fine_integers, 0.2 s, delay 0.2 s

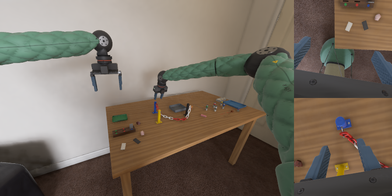R 943 -293 179, 31 6 -95, 17 -98 0, 49. L 686 66 367, 0 0 -100, 0 -100 0, 110. Camera 154 -21 519, 90 -20 -38, -21 -98 0
94273,-29274,17941,-30609,-2684,-4887,4903,68604,6648,36741,-31395,10,27,11000

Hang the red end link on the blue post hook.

93969,-29354,20226,-30614,-2683,-4853,4903,68684,6618,36686,-31403,13,19,11000
